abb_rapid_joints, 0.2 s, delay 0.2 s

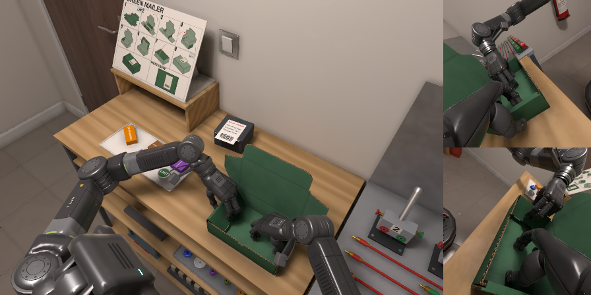R joints 110 39 -88 91 116 -64 -39, 545 -87 838, 1 0 -100, 6 100 0, 52, tips 15 14 125, 24 81 126, 6 81 125, -10 40 66, -21 39 60. L joints 95 37 -65 90 110 -74 -35, 537 71 866, -4 -14 -99, -6 99 -14, 34, tips 15 -23 123, 24 -71 125, 7 -72 124, -10 -41 63, -21 -39 57. Torso joints 125. Base. Camera 142 -248 1686, 53 44 -73, 63 -77 0
T_ROB_R: MoveAbsJ [109.5,39.4,-88.3,90.7,115.6,-64.5,-39.4], vmax, fine, tool0;
T_ROB_R: g_MoveTo 51.9;
T_ROB_R: Set_thumb [15.2,14.0,125.0];
T_ROB_R: Set_index [23.9,81.1,125.6];
T_ROB_R: Set_middle [6.5,80.7,125.3];
T_ROB_R: Set_ring [-10.0,40.5,66.2];
T_ROB_R: Set_little [-21.3,38.8,59.7];
T_ROB_L: MoveAbsJ [94.8,37.5,-64.5,90.2,110.1,-73.7,-35.5], vmax, fine, tool0;
T_ROB_L: g_MoveTo 33.9;
T_ROB_L: Set_thumb [15.3,-22.8,123.4];
T_ROB_L: Set_index [23.7,-71.1,125.4];
T_ROB_L: Set_middle [6.6,-72.3,124.4];
T_ROB_L: Set_ring [-9.5,-40.7,62.7];
T_ROB_L: Set_little [-20.9,-39.2,57.0];
Set_torso [125.0];
Set_base [0.0,0.0,0.0];

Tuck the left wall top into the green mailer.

T_ROB_R: MoveAbsJ [108.3,39.7,-89.0,91.1,115.0,-63.7,-40.2], vmax, fine, tool0;
T_ROB_R: g_MoveTo 56.8;
T_ROB_R: Set_thumb [15.2,8.8,124.8];
T_ROB_R: Set_index [23.9,81.1,124.6];
T_ROB_R: Set_middle [6.5,79.6,125.2];
T_ROB_R: Set_ring [-9.8,40.5,66.2];
T_ROB_R: Set_little [-20.6,38.9,59.2];
T_ROB_L: MoveAbsJ [95.3,37.6,-64.9,90.2,109.4,-74.6,-35.3], vmax, fine, tool0;
T_ROB_L: g_MoveTo 14.1;
T_ROB_L: Set_thumb [15.4,-26.8,123.4];
T_ROB_L: Set_index [22.9,-63.9,124.4];
T_ROB_L: Set_middle [6.6,-68.4,124.7];
T_ROB_L: Set_ring [-9.7,-41.1,63.1];
T_ROB_L: Set_little [-20.6,-39.2,56.9];
Set_torso [124.0];
Set_base [0.0,0.1,0.0];
